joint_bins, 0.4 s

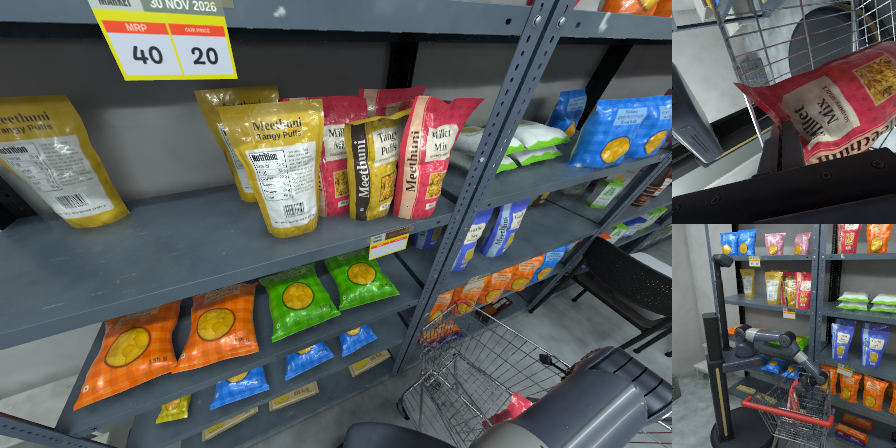R joints 52 93 34 0 110 -90, 324 -344 794, -51 66 -55, 33 -44 -84, 2. Torso joints 571. Base. Head 13 38. Camera 25 171 1611, 77 18 -61, 23 -97 0

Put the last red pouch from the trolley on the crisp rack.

128 123 132 128 128 128 0 124 128 128 128 128 128
